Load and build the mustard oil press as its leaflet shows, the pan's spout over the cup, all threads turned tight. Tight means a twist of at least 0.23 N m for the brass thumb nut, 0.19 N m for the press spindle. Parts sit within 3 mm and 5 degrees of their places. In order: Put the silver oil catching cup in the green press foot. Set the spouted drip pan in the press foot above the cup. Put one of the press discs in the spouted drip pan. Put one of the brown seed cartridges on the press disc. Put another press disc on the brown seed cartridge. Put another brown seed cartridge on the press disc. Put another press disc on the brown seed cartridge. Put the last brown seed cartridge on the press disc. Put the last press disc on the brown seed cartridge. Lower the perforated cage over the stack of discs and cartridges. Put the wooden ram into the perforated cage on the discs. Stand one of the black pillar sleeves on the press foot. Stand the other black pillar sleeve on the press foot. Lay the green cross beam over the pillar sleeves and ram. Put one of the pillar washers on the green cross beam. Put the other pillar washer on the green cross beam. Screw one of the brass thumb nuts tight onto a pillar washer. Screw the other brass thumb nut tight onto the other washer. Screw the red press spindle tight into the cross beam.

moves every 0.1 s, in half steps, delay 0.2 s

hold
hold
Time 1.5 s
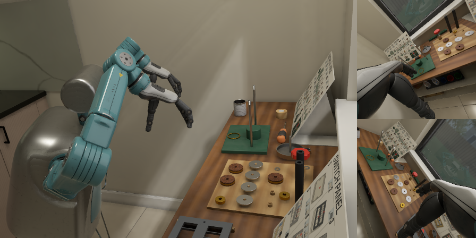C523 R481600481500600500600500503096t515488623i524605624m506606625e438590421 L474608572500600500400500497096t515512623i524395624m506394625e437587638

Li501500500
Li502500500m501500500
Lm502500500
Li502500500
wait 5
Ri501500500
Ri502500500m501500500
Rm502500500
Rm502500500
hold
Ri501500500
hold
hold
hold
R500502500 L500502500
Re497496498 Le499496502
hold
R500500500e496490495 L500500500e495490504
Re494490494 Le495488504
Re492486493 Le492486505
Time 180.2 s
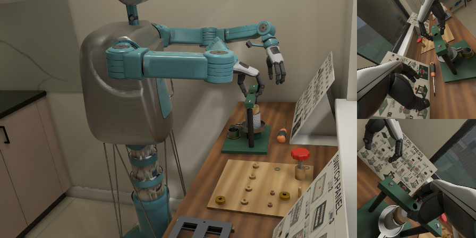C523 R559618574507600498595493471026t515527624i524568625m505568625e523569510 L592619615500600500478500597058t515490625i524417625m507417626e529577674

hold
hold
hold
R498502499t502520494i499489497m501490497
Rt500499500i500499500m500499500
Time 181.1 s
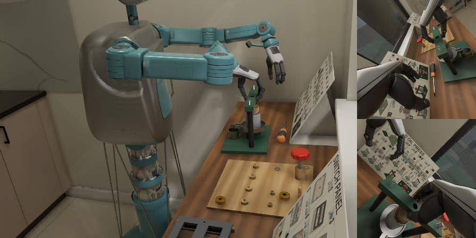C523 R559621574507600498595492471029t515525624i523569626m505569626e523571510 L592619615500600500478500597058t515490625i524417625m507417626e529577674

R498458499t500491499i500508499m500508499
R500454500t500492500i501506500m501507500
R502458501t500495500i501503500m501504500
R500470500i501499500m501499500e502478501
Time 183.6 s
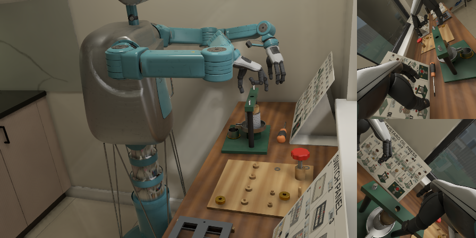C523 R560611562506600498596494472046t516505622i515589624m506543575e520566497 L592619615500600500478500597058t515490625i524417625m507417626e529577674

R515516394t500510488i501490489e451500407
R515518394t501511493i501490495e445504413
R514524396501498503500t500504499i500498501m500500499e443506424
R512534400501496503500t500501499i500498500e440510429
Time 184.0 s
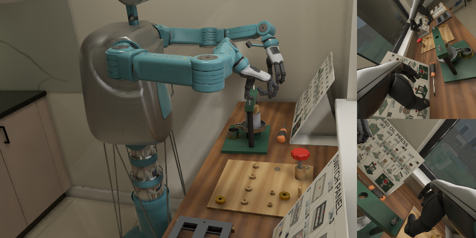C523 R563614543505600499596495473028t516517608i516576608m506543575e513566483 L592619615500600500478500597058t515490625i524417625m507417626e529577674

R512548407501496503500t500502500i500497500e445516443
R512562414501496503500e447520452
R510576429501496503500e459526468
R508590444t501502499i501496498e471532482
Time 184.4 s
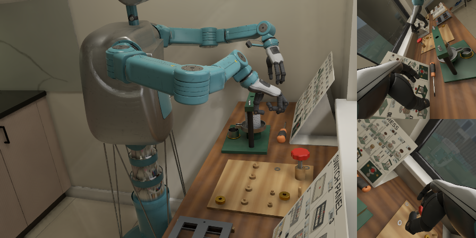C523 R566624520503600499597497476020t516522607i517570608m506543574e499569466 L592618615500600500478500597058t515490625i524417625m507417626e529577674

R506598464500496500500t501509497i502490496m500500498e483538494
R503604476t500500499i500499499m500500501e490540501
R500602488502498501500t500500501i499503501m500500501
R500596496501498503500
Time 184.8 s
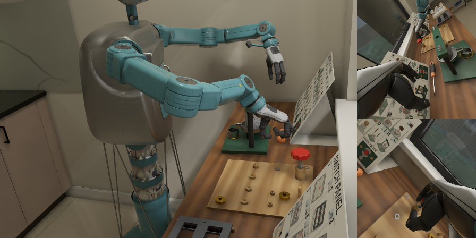C523 R567644512502600500598498479011t517527605i518563606m507543573e494576464 L592619615500600500478500597058t515490625i524417625m507417626e529577674

R500576500t500499501
R499554502500498500500
R499528502
R500510500
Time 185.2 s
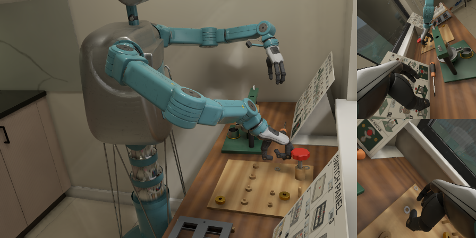C523 R567659511500600500598500480017t517525607i517569608m506543574e495583467 L592619615500600500478500597058t515490625i524417625m507417626e529577674

hold
hold
hold
R501516498
R501532498
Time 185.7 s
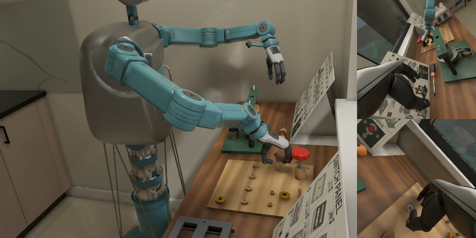C523 R567662511500600500598500480017t517525606i517569608m506543574e495585468 L592619615500600500478500597058t515490625i524417625m507417626e529577674

R500536500
R499526502
R500514500
hold
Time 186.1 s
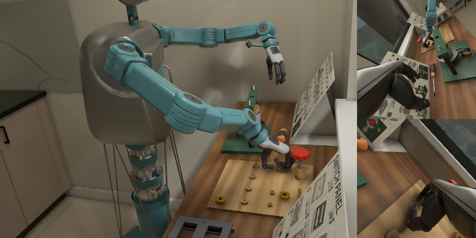C523 R567667511500600500598500480017t517525606i517569608m506543574e495587469 L592619615500600500478500597058t515490625i524417625m507417626e529577674

Ri500501501
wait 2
Rt501505500i501496501
hold
Ri500496500
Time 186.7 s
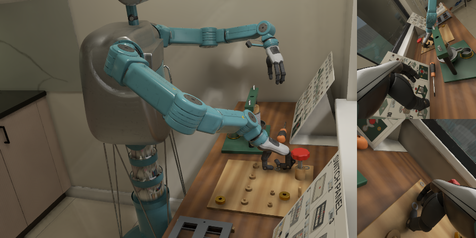C523 R567668511501600500598499480016t517525606i517568607m506543574e495588470 L592619615500600500478500597058t515490625i524417625m507417626e529577674

Ri500495500
hold
Rt500502501i500496501
Rt500502501i500496501
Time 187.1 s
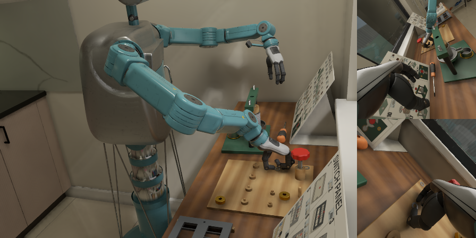C523 R567668511501600500598499480009t518529606i518563607m506543574e495588470 L592619615500600500478500597058t515490625i524417625m507417626e529577674

Rt500503500i500496500
Rt500503500i500495500
Rt500500499i500499499
Rt500501499i500498499m500500497
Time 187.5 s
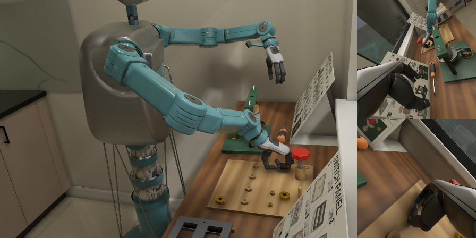C523 R567668511501600500598499480006t517531607i518560608m507543574e495588470 L592619615500600500478500597058t515490625i524417625m507417626e529577674

hold
Rt500502499m500500497
R498504499i500497499m500500497
R498498499
R498492499
R498486499e503486495
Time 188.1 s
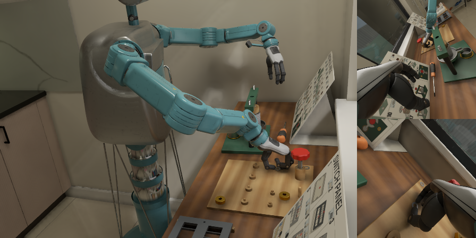C523 R567668511500600500598500480006t518531606i518561608m507543570e495588469 L592619615500600500478500597058t515490625i524417625m507417626e529577674

R500482500
R500482500
R500486500
R500490500
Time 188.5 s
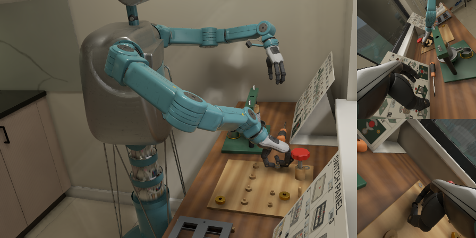C523 R567665511500600500598500480006t518531606i518561608m507543569e495586469 L592619615500600500478500597058t515490625i524417625m507417626e529577674

Rm500500499
hold
hold
hold
hold
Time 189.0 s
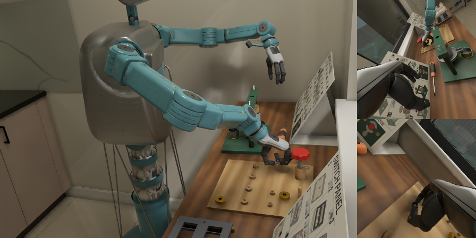C523 R567663511500600500598500480006t518531606i518561608m507543569e495585468 L592619615500600500478500597058t515490625i524417625m507417626e529577674

hold
R501480503500498500500
R501456505500496500500
R506430520500496500500
R511418540500494500500
R516418561500492500500e534466518
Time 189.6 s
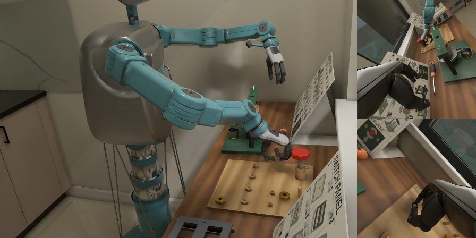C523 R567657512500600500598500482006t518531606i518561608m507543569e495583467 L592619615500600500478500597058t515490625i524417625m507417626e529577674

R522426576500490500500e544466531
R524438587499490502500
R527444591499490502500
R526452595500490500500
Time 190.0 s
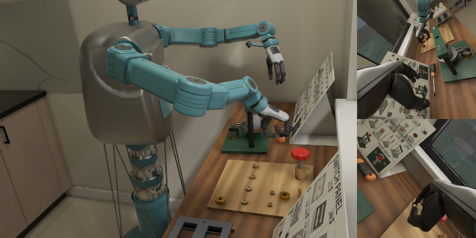C523 R571641525501600500599499488006t518531606i518561608m507543569e501576470 L592618615500600500478500597058t515490625i524417625m507417626e529577674

R528454597500490500500
R524456599500490500500e548480571
R521454600500490500500e544476574
R516456601501490498500e539478575
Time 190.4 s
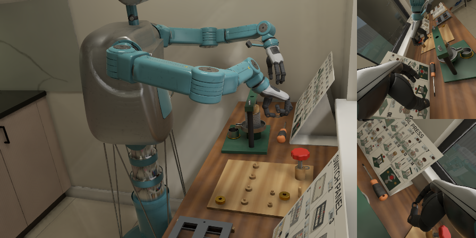C523 R577630547500600500600500496006t518531606i518561608m507543569e514572486 L592619615500600500478500597058t515490625i524417625m507417626e529577674

R509456601501490498500
R496456598501492498500
R485456598500492500500
R468458595500492500500
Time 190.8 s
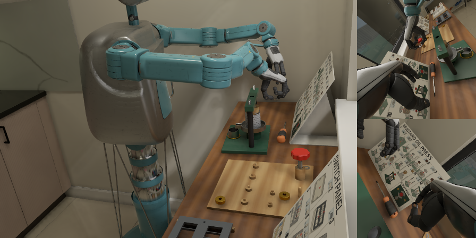C523 R579622566500600500600500502006t518531606i518561608m507543569e520569498 L592619615500600500478500597058t515490625i524417625m507417626e529577674

R455462590500492500500e511480558
R448472581500492500500e508480552
R450486570500492500500e505488545
R464508548500492500500
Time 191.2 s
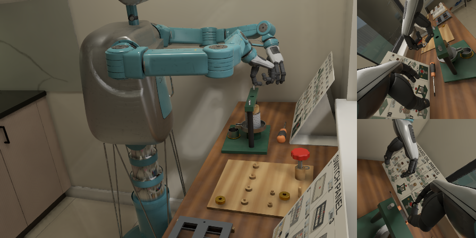C523 R572613585500600500600500507006t518531606i518561608m507543569e523565512 L592618615500600500478500597058t515490625i524417625m507417626e529577674

R482520526
R492518509502498501500
hold
hold
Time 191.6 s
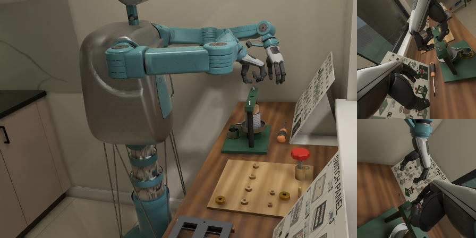C523 R566615594500600500599500512006t518531606i518561608m507543569e524566519 L592619615500600500478500597058t515490625i524417625m507417626e529577674

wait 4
R501506498
R501510498
R501512498
R500512500
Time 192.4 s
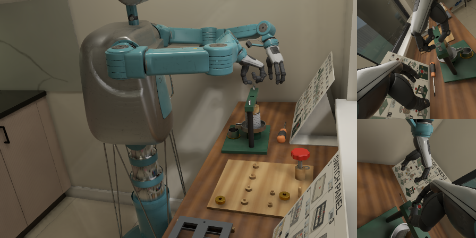C523 R566616594500600500599500512006t518531606i518561608m507543569e524566519 L592619615500600500478500597058t515490625i524417625m507417626e529577674

hold
hold
hold
R500506500
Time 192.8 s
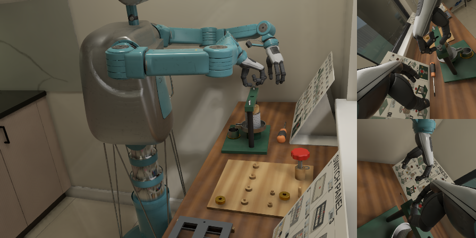C523 R566618593500600500599500512006t518531606i518561608m507543569e524567519 L592619615500600500478500597058t515490625i524417625m507417626e529577674

R500514500
R500516500
R500514500
R500508500
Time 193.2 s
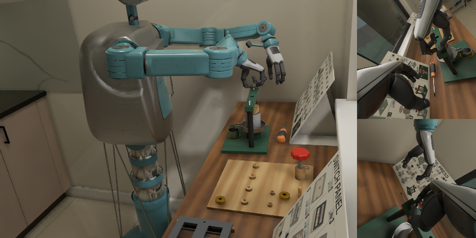C523 R566620593500600500599500512006t518531606i518561608m507543569e524568519 L592619615500600500478500597058t515490625i524417625m507417626e529577674

R500504500
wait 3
Rt499501500i500498500
Rt500499500i500499500
Ri500501500
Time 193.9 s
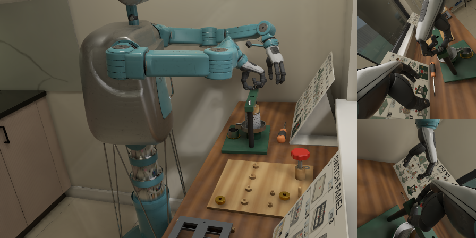C523 R566621593500600500599500512006t518531606i518561608m507543569e524569519 L592619615500600500478500597058t515490625i524417625m507417626e529577674

Rt500498500i500502500
Rt500497500i500504500
R500496500t500493501i499508500m500500503
R500478500t500495501m500500504
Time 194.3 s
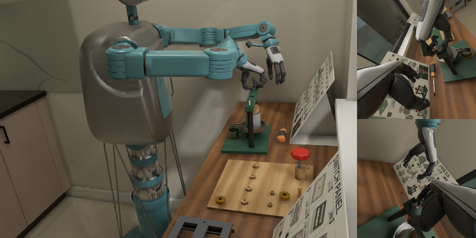C523 R566621593500600500599500512008t518530607i518562608m507543569e524569519 L592619615500600500478500597058t515490625i524417625m507417626e529577674

R500456500500502500500t499497500m500500504
R502446497498504499500m500500503
R506452490497508501500e502466501
R521474469497510501500
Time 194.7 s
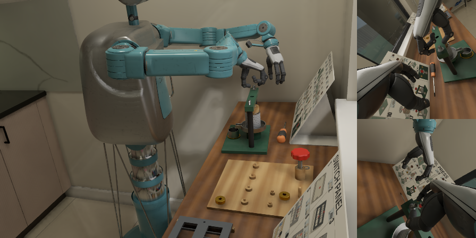C523 R566615593500600500599500511017t517524607i517569608m507543572e524566519 L592619615500600500478500597058t515490625i524417625m507417626e529577674

R536500445497512501500
R547524423497514501500
R552538415496516500500
R548546410496514500500
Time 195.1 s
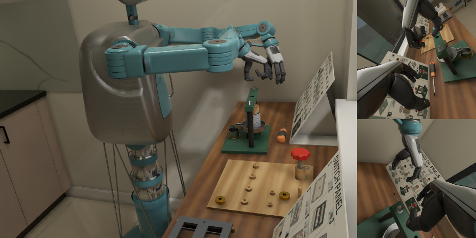C523 R571612585500600498600500504017t517525607i517569608m507543574e524564513 L592619615500600500478500597058t515490625i524417625m507417626e529577674

R542548408496512500500e489518449
R536548402498514499500e487516445
R531550402498514499500e485518448
R525550401497514501500
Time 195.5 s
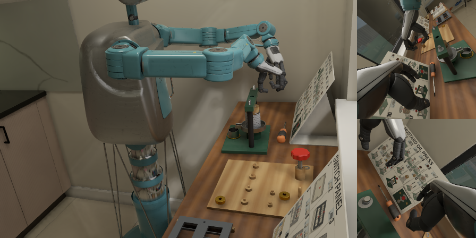C523 R580620569500600496600500495017t517525607i517569608m507543574e522567506 L592619615500600500478500597058t515490625i524417625m507417626e529577674

R522548401496516500500
R519550399496516500500
R517548398496516500500
R515550399496516502500e481514463
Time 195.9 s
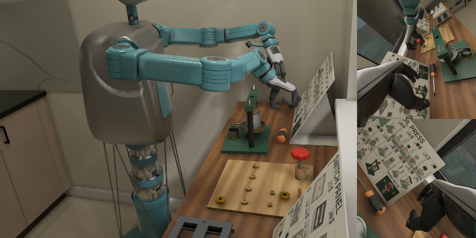C523 R586631546499600494598500483017t517525607i517569608m507543574e517573493 L592619615500600500478500597058t515490625i524417625m507417626e529577674

R514552401496516502500e482514468
R514556403496518500500e485522479
R514562408496518500500e485526486
R511570420496516500500e489530495
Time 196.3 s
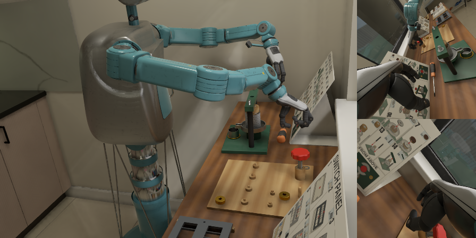C523 R588640527497600492596501473017t517525607i517569608m507543574e514575488 L592619615500600500478500597058t515490625i524417625m507417626e529577674

R509576435497510501500e491534504
R506568459497506501500e495532511
R503550480498506499500e498526515
R500528496
